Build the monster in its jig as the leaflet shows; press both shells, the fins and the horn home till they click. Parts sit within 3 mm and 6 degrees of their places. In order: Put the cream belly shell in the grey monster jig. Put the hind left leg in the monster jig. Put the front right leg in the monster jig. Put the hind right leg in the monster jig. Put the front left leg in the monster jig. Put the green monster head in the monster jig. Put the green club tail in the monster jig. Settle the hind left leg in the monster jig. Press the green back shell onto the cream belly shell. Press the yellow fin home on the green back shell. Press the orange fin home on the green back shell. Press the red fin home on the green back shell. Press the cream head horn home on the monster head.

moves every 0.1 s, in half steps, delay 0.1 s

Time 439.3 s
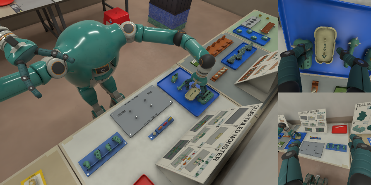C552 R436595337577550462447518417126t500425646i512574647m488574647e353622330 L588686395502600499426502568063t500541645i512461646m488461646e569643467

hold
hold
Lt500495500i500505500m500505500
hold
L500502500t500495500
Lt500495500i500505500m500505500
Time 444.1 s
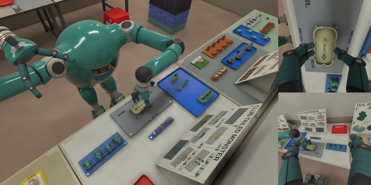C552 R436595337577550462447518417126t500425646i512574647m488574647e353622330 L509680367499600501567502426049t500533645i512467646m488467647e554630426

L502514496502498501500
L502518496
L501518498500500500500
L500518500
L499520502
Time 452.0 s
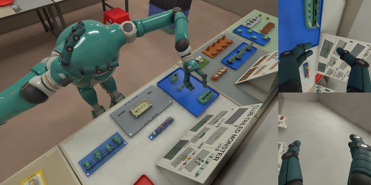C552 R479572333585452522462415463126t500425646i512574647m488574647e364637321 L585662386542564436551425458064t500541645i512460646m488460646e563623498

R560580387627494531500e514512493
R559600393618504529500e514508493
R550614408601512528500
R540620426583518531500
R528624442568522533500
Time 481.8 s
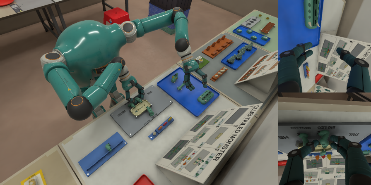C552 R503684381544585472565492576031t500476646i512523646m488523647e449630329 L585662386542564436551425458064t500541645i512460646m488460646e563622498

R481458463508498506500
R470462436512496512500
R461470417516496514500
R454478407516496514500e377488451
R453484404516494514500
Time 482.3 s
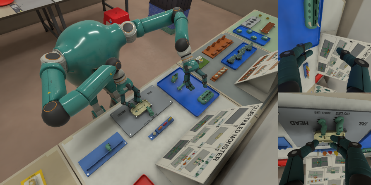C552 R496675367537591482564490576031t500476646i512523646m488523647e432625320 L585662386542564436551425458064t500541645i512460646m488460646e563622498

R453490404516494514500
R452496402516496514500
R452498402516496514500
R451500404516494514500
R453506404516494514500
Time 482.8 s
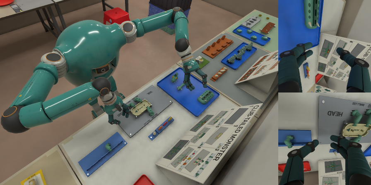C552 R483673341526597497562486578031t500476646i512523646m488523647e401625314 L585662386542564436551425458064t500541645i512460646m488460646e563622498

R453510404516496514500e447498505
R456516408514496513500
R459522416512494512500
R466526434511496509500
R478524455507498508500
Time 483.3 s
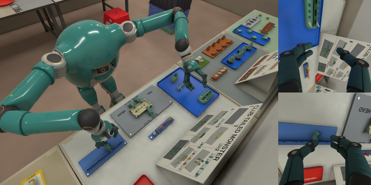C552 R470678316514598513560481578031t500476646i512523646m488523647e388627315 L585662386542564436551425458064t500541645i512460646m488460646e563622498

R489518475505498504500
hold
R500502500
hold
hold
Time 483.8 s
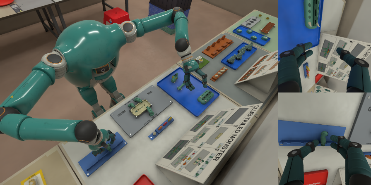C552 R469680313512598515559481578031t500476646i512523646m488523647e388628314 L585662386542564436551425458064t500541645i512460646m488460646e563622498

hold
R501514498t500503500i500498501m500497500
R501526498t500504499i500498500m500496499
R501528498499500502500t500502500m500497500
R500524500t500501500
R500514500i500499500
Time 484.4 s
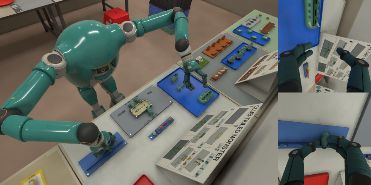C552 R469686312511598515560482578025t500478645i512521646m488520647e388630314 L585662386542564436551425458064t500541645i512460646m488460646e563622498

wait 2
Rt500504500i500496500m500495500
Rt500505500i500495500m500494500
Rt500505500i500495500m500494500
Rt500505500i500495500m500494499
Rt500505500i500495500m500494499
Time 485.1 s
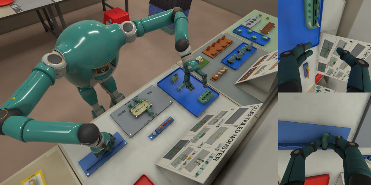C552 R469686312511598515559481578016t500483645i512516647m488515647e388630314 L585662386542564436551425458064t500541645i512460646m488460646e563622498

Rt500500499i500495500m500499499
Rt500499499i500495500
Rt500499500i500495500
Rt500501500i500499500
Rt500505499i500499499m500496499
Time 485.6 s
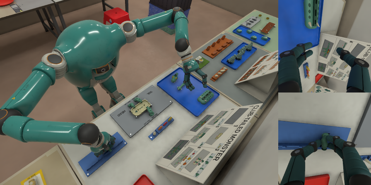C552 R469686312511598515559481578013t500483646i512510647m488515647e388630314 L585662386542564436551425458064t500541645i512460646m488460646e563622498

R500500500
R500490500i500498499
R501478503500502500500t500503499
R504470506501512498500
R508468510501526498500
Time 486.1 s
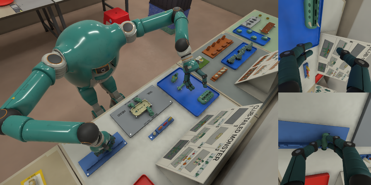C552 R469684312511598515560481578011t500484646i512511647m488514647e388629314 L585662385542564436551425458064t500541645i512460646m488460646e563622498

R518470519500544500500
R523474526500558500500e508482501
R528480530500564500500e511484500
R530484531500566500500e518488499
R533490534500566500500t500504499e525492498
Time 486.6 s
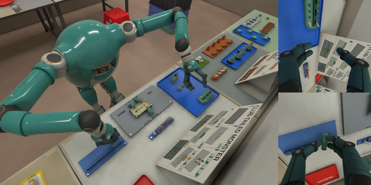C552 R474677318517598509587481546011t500484646i512511647m488514647e390625314 L585662386542564436551425458064t500541645i512460646m488460646e563622498

R533490534501568498500i500497499e531492499
R533492534501568498500e538490499
R533492534502568501500
R535494535502568501500
R534496537500568500500
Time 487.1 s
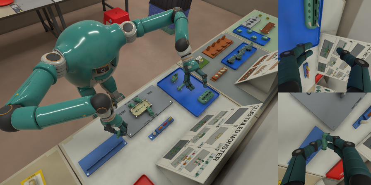C552 R483674327519598497597481487011t500485646i512511647m488514647e399623314 L585662386542564436551425458064t500541645i512460646m488460646e563622498

R534498537500566500500
R533498534501566498500
R534498533501568498500e565490512
R535500535500568500500e570486516
R535502535500568500500e571490519
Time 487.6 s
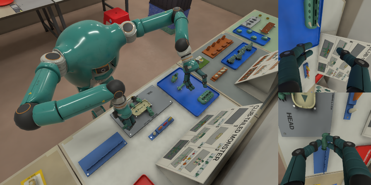C552 R493673337513598486566481428011t500485646i512511647m488514647e418621316 L585662385542564436551425458064t500541645i512460646m488460646e563622498

R535502535500568500500e567492521
R535502535500566500500
R533504534500566500500
R534502533499568497500
R534508533500568500500
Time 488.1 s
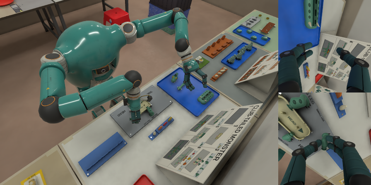C552 R502674346502598481511481402011t500485646i512511647m488514647e436619323 L585662386542564436551425458064t500541645i512460646m488460646e563623498

R534508533500566500500
R532510532500564500500
R527512528501562498500
R523516521501556498500e537500525
R515520515500540500500e526504516
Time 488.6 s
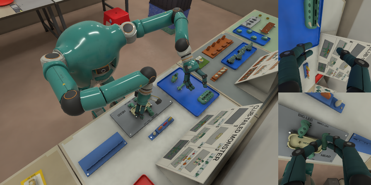C552 R509676354492598483459481411011t500485646i512511647m488514647e447621329 L585662386542564436551425458064t500541645i512460646m488460646e563623498

R509522509498522499500e514510508
R503518503500510500500
hold
hold
hold
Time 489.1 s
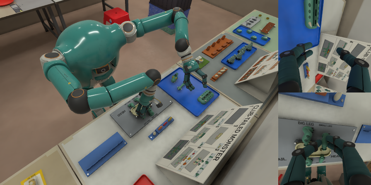C552 R511681356488598485441481422011t500485646i512511647m488514647e451622332 L585662386542564436551425458064t500541645i512460646m488460646e563622498

R501506498
R502516496
R502520496
R501518498
R500512500
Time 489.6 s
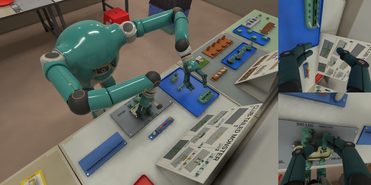C552 R512684356488598485441481422011t500485646i512511647m488514647e451624332 L585662386542564436551425458064t500541645i512460646m488460646e563622498

hold
hold
hold
Rt500502499i500499500m500499500
Rt500501500i500499500m500499500
Rt500498500i500502500m500501500
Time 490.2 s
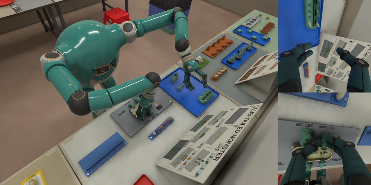C552 R512685356488598485441481422011t500484646i512511647m488515647e451625331 L585662386542564436551425458064t500541645i512460646m488460646e563622498

Rt500497500i500503500m500503500
Rt500496500i500504500m500504500
Rt500492500i500510500m500508500
Rt500485500i500517500m500515500
Ri500517500m500514500
hold
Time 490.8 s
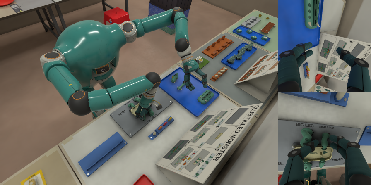C552 R512685356488598485441481422035t500473646i512524647m488526647e451625331 L585662386542564436551425458064t500541645i512460646m488460646e563622498

R500500500t500494500
Rt500494500
Rt500494500
Rt500494500
Rt500494500
Rt500493500
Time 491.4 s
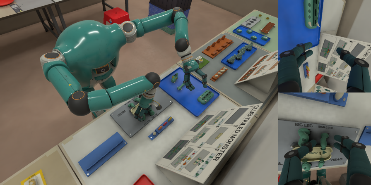C552 R511685355488598485441481422047t500469645i512533647m488533647e451625331 L585662385542564436551425458064t500541645i512460646m488460646e563622498

hold
R503490503t500493501
R503474503t500493501
R507466510505496498500t500493501
R513466519511486496500
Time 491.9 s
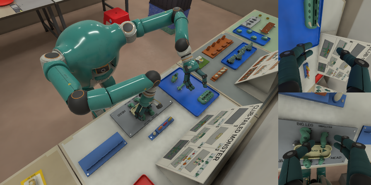C552 R512681356488598485441481421051t500464645i512533647m488533647e451623331 L585662386542564436551425458064t500541645i512460646m488460646e563622498

R526470534518470495500t500498501
R540476553524458491500t500502500
R548484568528450486500t500505500
R552488574530446483500e519516515
R554492575529446480500e524518520
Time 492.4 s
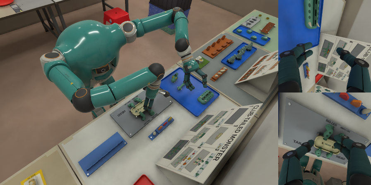C552 R523675371500600506477506403051t500465646i512533647m488533647e456624335 L585662386542564436551425458064t500541645i512460646m488460646e563622498

R556494576526448477500e527524523
R556498576524450471500e525530522 Le499500497
R556502576523450469500e527534523
R558504576521450468500e524536524
R557502578520450465500
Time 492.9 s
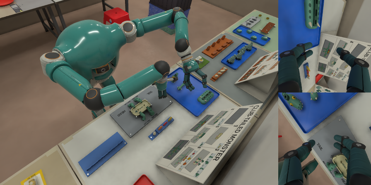C552 R537673391514594530523526406050t500466646i512533647m488533647e461631340 L585662385542564436551425458064t500541645i512460646m488460646e563622498

R555508577517452462500
R558506576516454459500
R556514576514454458500
R554516575513456456500
R551520571512462455500
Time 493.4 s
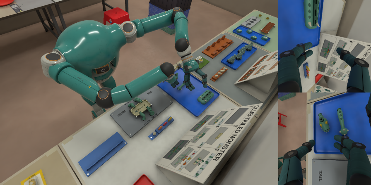C552 R553675412527580553570522432050t500466646i512533647m488533647e469642350 L585662386542564436551425458064t500541645i512460646m488460646e563622498

R546524563509466456500
R535526549508474462500
R523524532506482472500
R512518517503490484500e500516509
R504506506501496492500
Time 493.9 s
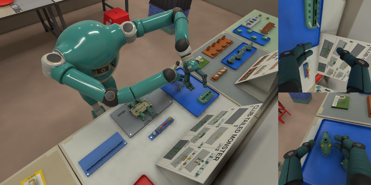C552 R562681426536565567588500453050t500466646i512533647m488533647e472654360 L585662386542564436551425458064t500541645i512460646m488460646e563622498

hold
R500500500500500500500
hold
R500500500
R501508498
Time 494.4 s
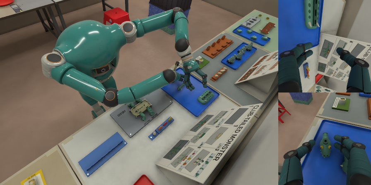C552 R563681427537564568589498454050t500466646i512533647m488533647e472654360 L585662386542564436551425458064t500541645i512460646m488460646e563622498

R502520496499500502500
R501528498
R500526500
R500518500
R500508500
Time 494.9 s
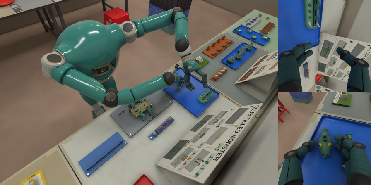C552 R563687426536564567589499454050t500466646i512533647m488533647e472657361 L585662386542564436551425458064t500541645i512460646m488460646e563622498

hold
hold
Rt500506500i500494500m500494500
hold
Rt500506500m500494500
Rt500506500i500494500m500494500
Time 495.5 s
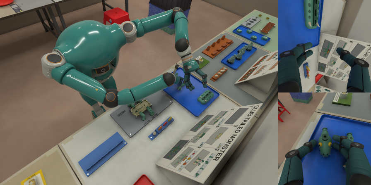C552 R563687426536564567589499454039t500471646i512528647m488527647e472657361 L585662386542564436551425458064t500541645i512460646m488460646e563622498

Rt500506500i500494500m500494500
Rt500506500i500494500m500494500
Rt500503500i500494500m500498500
Rt500503499i500498499m500497499
Rt500507497i500496498m500495498
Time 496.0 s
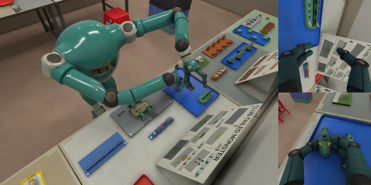C552 R563687426536564567589499454031t500475646i512522647m488523647e472657361 L585662386542564436551425458064t500541645i512460646m488460646e563622498

Rt500510496i500494497m500492497
R500496500t500511497i500493498
R500486500t500510497
R495472496
R487462490500502500500
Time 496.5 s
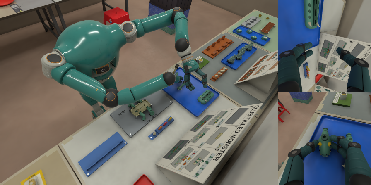C552 R562684426536564567589499454029t500477645i512522646m488523647e472656360 L585662386542564436551425458064t500541645i512460646m488460646e563622498

R472458474501504498500
R453460453501506498500
R439466435500508500500e448496420
R431472429499508502500e437496417
R425480427502508501500e429500420
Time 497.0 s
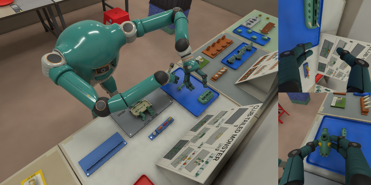C552 R550674413541564565585498448029t500477645i512522646m488523647e461654342 L585662385542564436551425458064t500541645i512460646m488460646e563622498

R424486424502508501500
R424488424500508500500
R424492424499508502500
R424494424501508503500
R425496423502508501500
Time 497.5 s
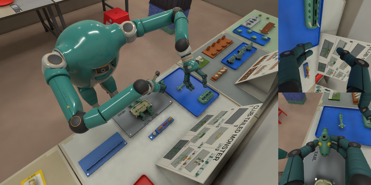C552 R531671394546564561581498441029t500477645i512522646m488522647e443655327 L585662386542564436551425458064t500541645i512460646m488460646e563622498

R425500423500508500500
R423502424500508500500e400496464
R424504424500508500500
R424506424500508500500
R424510424502508501500
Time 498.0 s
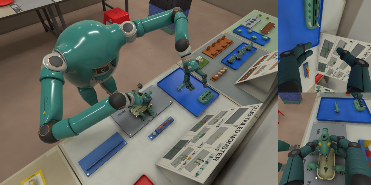C552 R508672371552564557575498434029t500477645i512522646m488522646e410656315 L585662386542564436551425458064t500541645i512460646m488460646e563622498

R424514424501510503500
R429518429499510502500
R437524435500508500500
R452530450500506500500
R471532472e460496506
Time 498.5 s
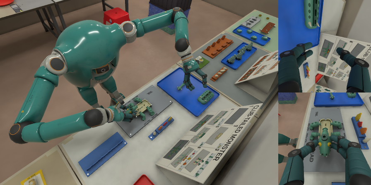C552 R492677354556564553570498428029t500477645i512522646m488522646e388655315 L585662386542564436551425458064t500541645i512460646m488460646e563622498

R488524488
hold
hold
hold
R500502500502500501500
R500502500503498503500
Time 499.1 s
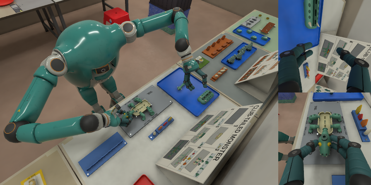C552 R489681352556564553569498428029t500477645i512522646m488522646e383655316 L585662386542564436551425458064t500541645i512460646m488460646e563622498

R501502498503496503500
R503502499504496502500
R502502501504496502500
R500504500503496503500
R501508498
